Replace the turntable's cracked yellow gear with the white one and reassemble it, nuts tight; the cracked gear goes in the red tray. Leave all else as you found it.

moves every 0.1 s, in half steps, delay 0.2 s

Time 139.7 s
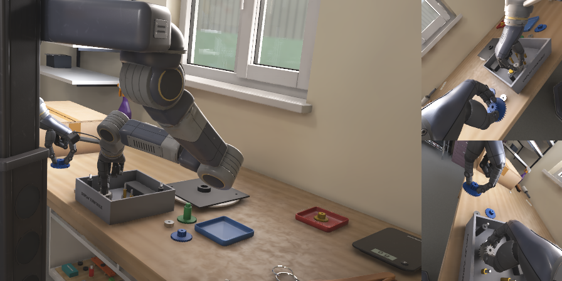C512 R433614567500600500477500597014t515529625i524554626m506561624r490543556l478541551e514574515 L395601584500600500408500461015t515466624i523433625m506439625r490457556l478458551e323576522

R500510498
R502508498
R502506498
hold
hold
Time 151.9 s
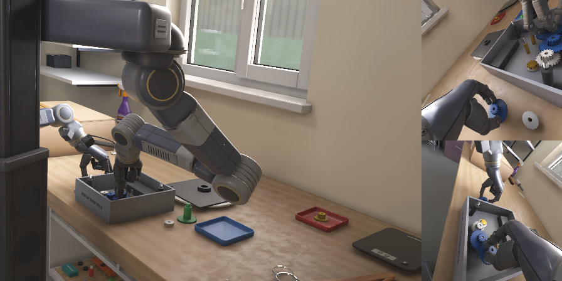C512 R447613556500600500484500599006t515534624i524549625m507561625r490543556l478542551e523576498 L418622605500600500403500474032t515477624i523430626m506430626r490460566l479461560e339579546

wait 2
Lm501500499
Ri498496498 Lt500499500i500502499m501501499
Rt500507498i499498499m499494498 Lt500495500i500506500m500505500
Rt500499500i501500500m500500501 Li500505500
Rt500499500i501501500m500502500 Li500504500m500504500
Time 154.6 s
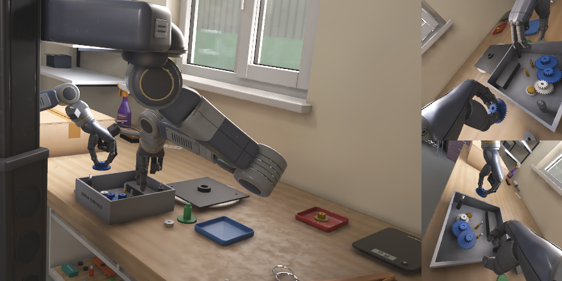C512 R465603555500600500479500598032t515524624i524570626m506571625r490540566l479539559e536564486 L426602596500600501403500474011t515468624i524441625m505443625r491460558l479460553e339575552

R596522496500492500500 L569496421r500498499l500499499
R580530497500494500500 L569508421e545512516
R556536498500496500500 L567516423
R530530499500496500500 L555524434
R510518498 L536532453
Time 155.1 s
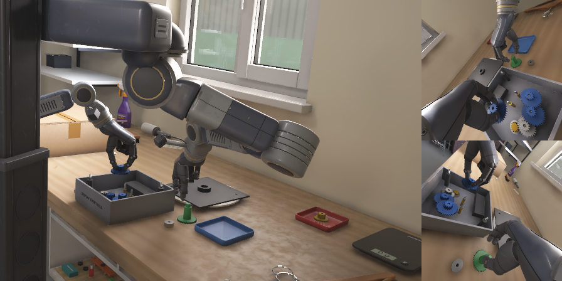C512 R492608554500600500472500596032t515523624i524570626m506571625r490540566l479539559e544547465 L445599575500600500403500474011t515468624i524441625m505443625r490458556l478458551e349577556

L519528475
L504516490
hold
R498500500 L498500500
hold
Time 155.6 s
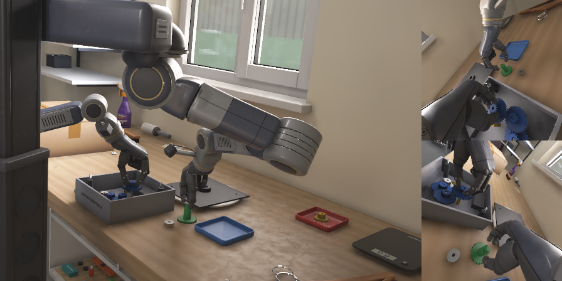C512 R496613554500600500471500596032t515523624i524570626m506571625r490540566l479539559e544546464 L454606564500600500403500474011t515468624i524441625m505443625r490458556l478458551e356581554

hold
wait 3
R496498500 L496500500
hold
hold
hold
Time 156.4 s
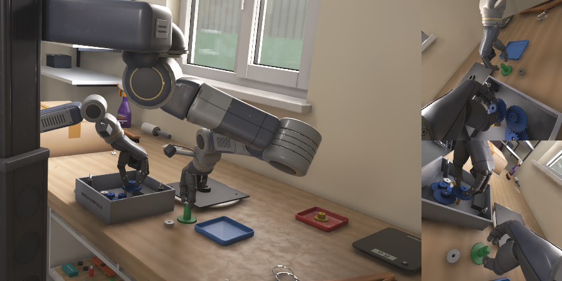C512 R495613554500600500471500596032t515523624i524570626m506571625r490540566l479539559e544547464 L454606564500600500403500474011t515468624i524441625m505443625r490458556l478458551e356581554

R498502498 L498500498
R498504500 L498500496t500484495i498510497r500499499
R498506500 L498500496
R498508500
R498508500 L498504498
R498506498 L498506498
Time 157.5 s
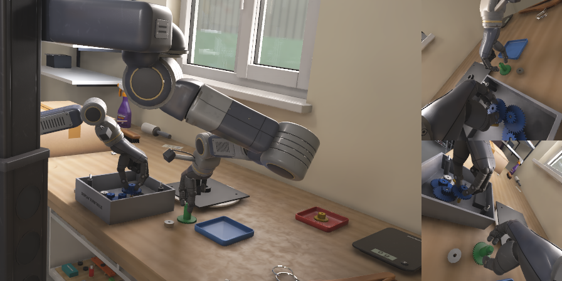C512 R495617554500600500471500596032t515523624i524570626m506571625r490540566l479539559e543549464 L454609564500600500403500474011t514468624i523442626m505442625r490457556l478458551e355582552

R500506498 L498510500
R498506498 L498510500
R498506498 L498508500
R498504500 L498504500
R498502500
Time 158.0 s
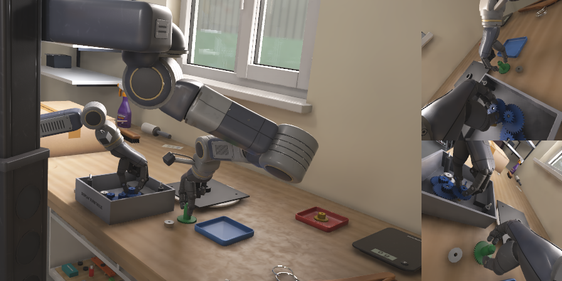C512 R495619554500600500471500596032t515523624i524570626m506571625r490540566l479539559e543550464 L454611564500600500403500474011t514468624i523442626m505442625r490457556l478458551e355583551

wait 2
Rt500501500i500499500 Lt502485495m500507497
Rt500505500i500494500m500496500 Lt501493498i499504498m500503498
Lt500501500i500499500m500499500
Rt500504500i500494500m500495500 Lt500501500i500498500m500498500
Rt500504500i500494500m500496500 Lt500502500i500497500m500497500
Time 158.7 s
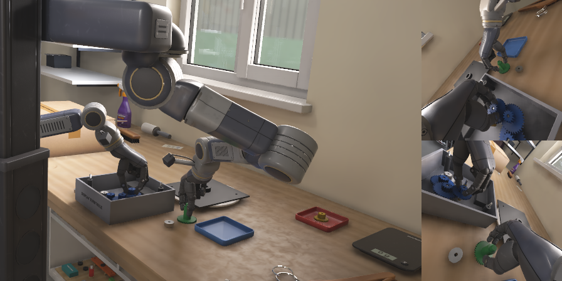C512 R495619554500600500471500596026t515526624i524567626m506569625r490540566l479539559e542550464 L454612564500600500403500474012t515469624i523441625m506442625r490457556l478458551e355583551

Rt500504500i500494500m500496500 Lt500503500i500496500m500496500
Rt500504500i500494500m500495500 Lt500509500i500489500m500490500r500502502l500501502
Rt500499500i500499499m500495500 Lt500510500i500488500r500501504l501502503
Rm500495500 Lt500510500i500489500r500503505l501502506
Rt500507498i499495498m500499499 L498500498t500505500i500495500m501498500r500501506l500500504
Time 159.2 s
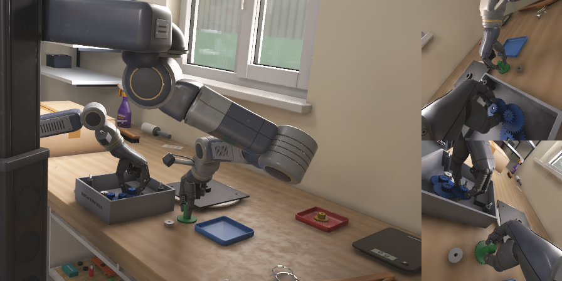C512 R495619554500600500471500596016t515529625i524560626m506562625r490540566l479539559e542550464 L454612564500600500403500474026t515475624i523433625m506434625r490458557l478459552e355583551

Rt501515496i499492498m500498498r500500497l500501498 L498500498t500498500i500501500l500500503
Rt501514497i499493499l501500497 Lt500496500i500503500r500499503l500500502
Ri499493498m500496498r500500497l501500497 Lt501492500m500502500r500500502l501501502
Rt502513497i498492498m500495498r500500497l501501498 Lt501487498i500504499m500506499r500500499l501500499
Rt502514496r500500497l501500498 Lt502483496i499507498m499508497r500500497l501500498
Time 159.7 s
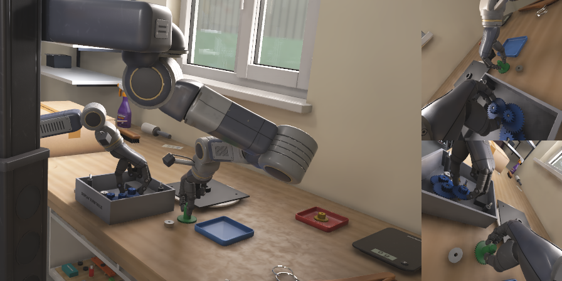C512 R495619554500600500471500596015t514531624i524559626m506562625r490540563l479539557e542550464 L454612564500600500403500474034t515478624i524428625m506430625r490459564l478460558e354583551

R498484498r500500497l500500498 L496486500500498500500t501485496m500506498
R496460500i498491497r500500497l500500498 L490466502t501490498i499506499m500501500r500500497l500500498e499488518
R486434503m499494498l500500498e514470513 L468458511500494500500t501494499i499505499m500497501r500500497l500500498e480488507
R470418509t503515496r500501497l500501498e515470529 L431464523500488500500t501497499i499505499m500496501l500500498e453494482
R449418514l500501498e512484549 L405474528498484502500t500507502i500506500m500493502r500500505l500501504e433496461
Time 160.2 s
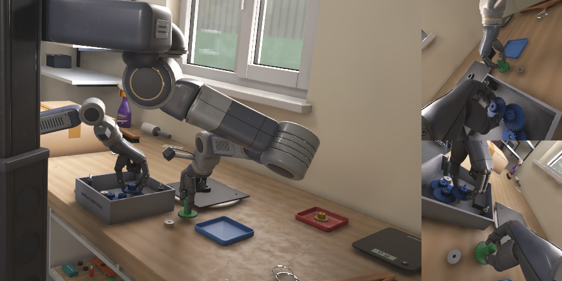C512 R495614555500600500471500596014t514531624i524559626m507562625r490540559l479540554e543548464 L453607564500600500404500473025t515472623i524425626m506437623r491460561l479460555e354582552

R429430521t503515495i498490496e505500572 L395484528498482502500i500511500l500501505e430494451
R417448527t503517494i498489496m500494497r500501499l500501499e498512596 L399484530500482500500i500503500
R411466531t503518494e488520610 L403486530500484502500t500502500i500501500r499500502
R407482530r499502499e473524617 L403488530500484502500i500499500
R405494530e461526617 L403490530500484502500
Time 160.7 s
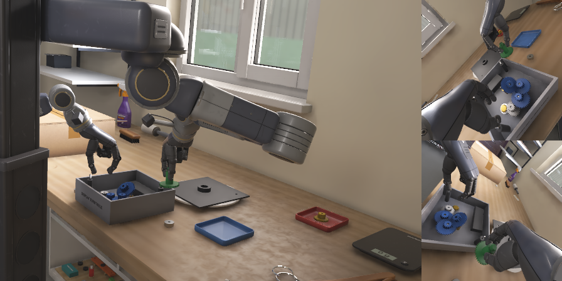C512 R478595560500600500471500596014t515531624i524559626m506561625r490541556l478541551e545546480 L428601573501600500409501458030t515476625i524431625m506430625r491460565l479461559e338581541

R405504530e450528610 L403492530500484502500i500499500
R405512530e442526602 L403496530500484500500
R423522525502500500500e447524574 L417502527500484500500
R449530516e462522541 L441508518500488500500
R476526507 L468508509500494502500
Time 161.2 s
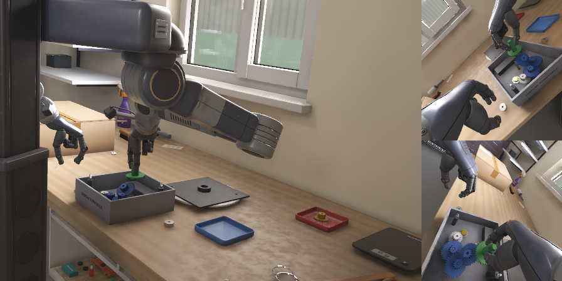C512 R452596569500600499471501596014t515531624i524559626m506561625r490543556l478541551e534553511 L401599582500600500417500444032t515477624i524430625m506430625r490460566l479461559e324576524

R494514500 L488504502
hold
R502502498
hold
hold
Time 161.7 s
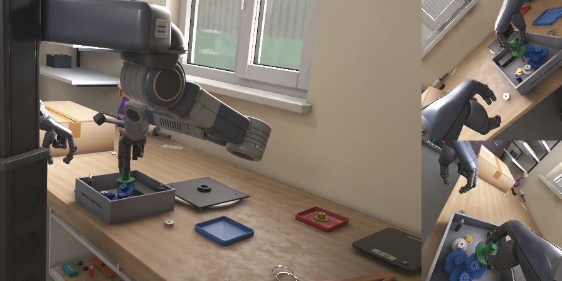C512 R447600571500600500471500596014t515531624i524559626m506561625r490543556l478541551e529556516 L395600583500600500419500441032t515477624i524430625m506430625r490460566l479461559e321575518

Rt503517495i498488496m500494498
hold
L502498498
L504498498
L504498498
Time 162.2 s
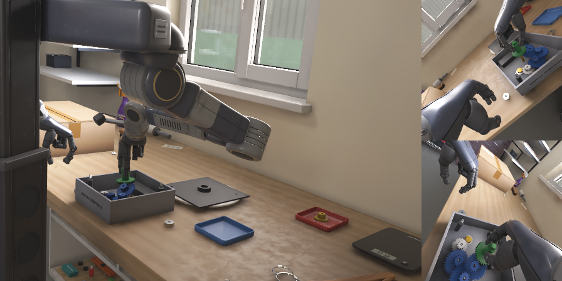C512 R447600571500600500471500596013t515532624i525559626m506561625r490543556l478541551e528556516 L395600584500600500419500441032t515477624i524430625m506430625r490460566l479461559e321575519

hold
Ri497487495
hold
hold
R500502494
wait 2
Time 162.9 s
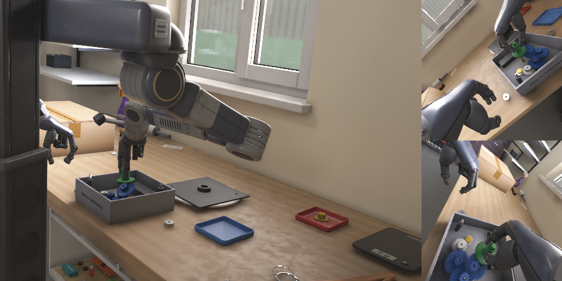C512 R447600571500600500471500596013t515532624i525559626m506561625r490543556l478541551e528556516 L395600584500600500419500441032t515477624i524430625m506430625r490460566l479461559e322575519

R502504496
R502508496
R502512496
R502516496
R504518496t503515496i496486495
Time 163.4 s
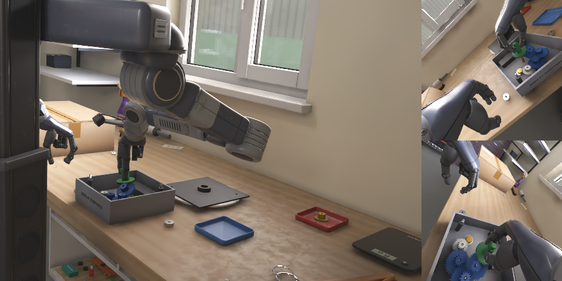C512 R447601571500600501471499596013t515532624i525559626m506561625r490543556l478541551e528557516 L395600584500600500419500441032t515477624i524430625m506430625r490460566l479461559e321575519

R502498498500500500500
R504494494t502514496i496484494
hold
hold
hold
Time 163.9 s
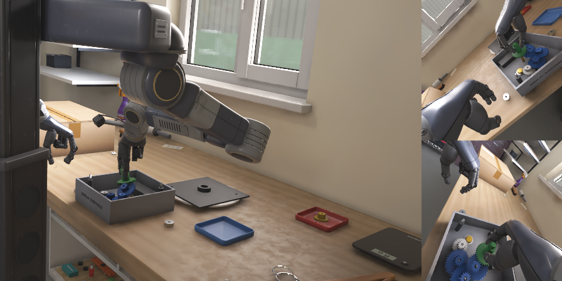C512 R447601571500600501471499596014t516531625i524560626m506561625r490543556l478541551e528557516 L395600584500600500419500441032t515477624i524430625m506430625r490460566l479461559e322575519

hold
R502498496498500500500
R502494496
hold
Rt502517495m500496499
hold
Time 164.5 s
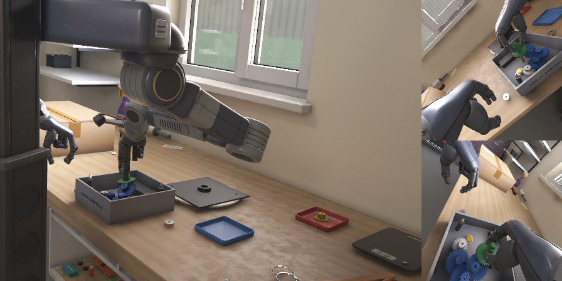C512 R447601571500600500471500596014t515531625i524559626m506561625r490543556l478541551e528557516 L395600584500600500419500441032t515477624i524430625m506430625r490460566l479461559e322575519

R500498498
hold
hold
hold
hold
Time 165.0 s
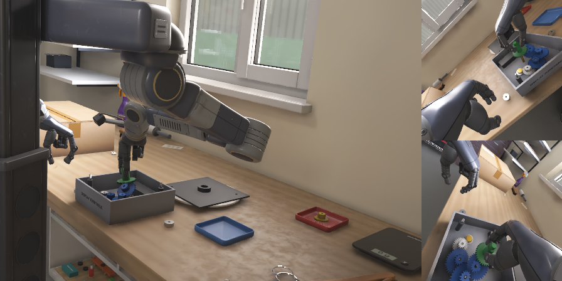C512 R447601571500600500471500596014t515531625i524559626m506561625r490543556l478541551e528557516 L395600584500600500419500441032t515477624i524430625m506430625r490460566l479461559e322575519

R502498498
hold
hold
hold
R500500498
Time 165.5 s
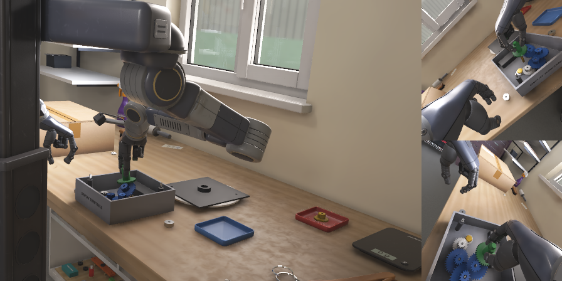C512 R448601571500600500471500596014t515531625i524559626m506561625r490543556l478541551e529557516 L395600584500600500419500441032t515477624i524430625m506430625r490460566l479461559e322575519

R496500498
R496502498
hold
R500502498
R500506498
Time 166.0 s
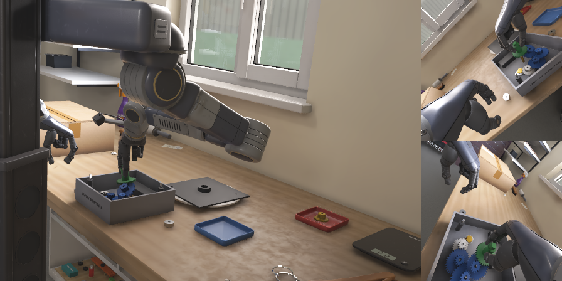C512 R447601571500600500471500596014t515531625i524559626m506561625r490543556l478541551e528557516 L395600584500600500419500441032t515477624i524430625m506430625r490460566l479461559e322575519

R500510498
R500512496
R500514496
R502498496t502515495
hold
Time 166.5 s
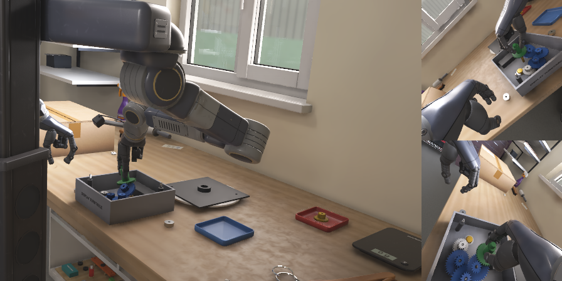C512 R447602571500600500471500596013t515532624i524560626m506561625r490543556l478541551e528558516 L395600584500600500419500441032t515477624i524430625m506430625r490460566l479461559e321575519

hold
hold
hold
hold
hold
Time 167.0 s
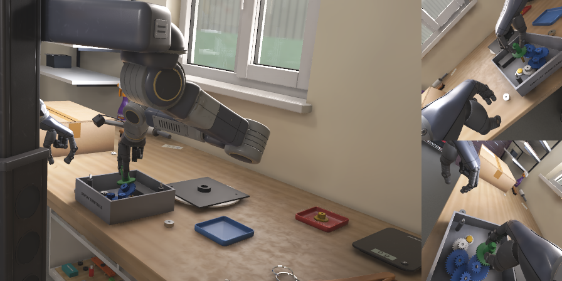C512 R447602571500600500471500596014t514532624i524559626m506561625r490543556l478541551e528558516 L395600584500600500419500441032t515477624i524430625m506430625r490460566l479461559e322575519

R500502496
R500504496
R500504496
R502506496
hold
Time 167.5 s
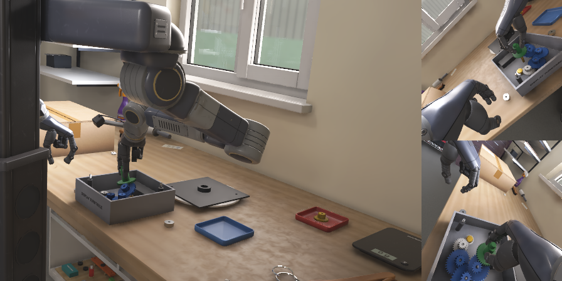C512 R447602571500600500471500596014t514532624i524559626m506562625r490543556l478541551e528558516 L395600584500600500419500441032t515477624i524430625m506430625r490460566l479461559e322575519

hold
R502502496
R502500496
R500502496
R500504496
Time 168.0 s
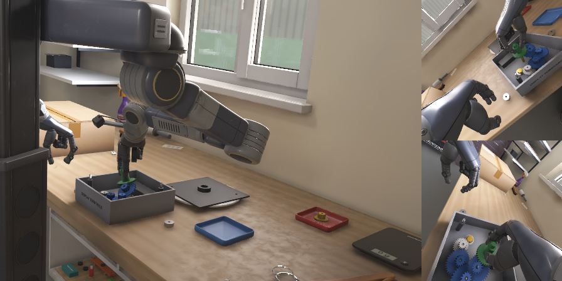C512 R447602571500600500471500596013t514532624i524560626m506562625r490543556l478541551e528558516 L395600584500600500419500441032t515477624i524430625m506430625r490460566l479461559e321575519

R500506498
hold
hold
R500502496
R502502496
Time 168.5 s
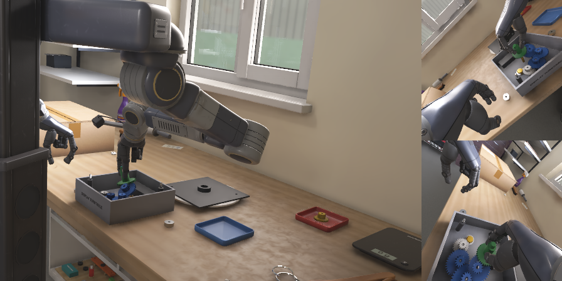C512 R447602571500600500471500596013t514532624i524560626m506562625r490543556l478541551e528558516 L395600584500600500419500441032t515477624i524430625m506430625r490460566l479461559e322575519

R502504498t504514496
hold
R502506498
hold
R502506498500500498500
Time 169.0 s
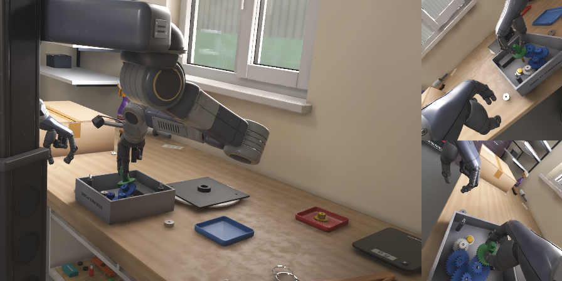C512 R447602571500600500471500596014t514532624i524560626m506562625r490543556l478541551e528558516 L395600584500600500419500441032t515477624i524430625m506430625r490460566l479461559e322575519

R500508498
R502506498
R502504498
R502502498
hold
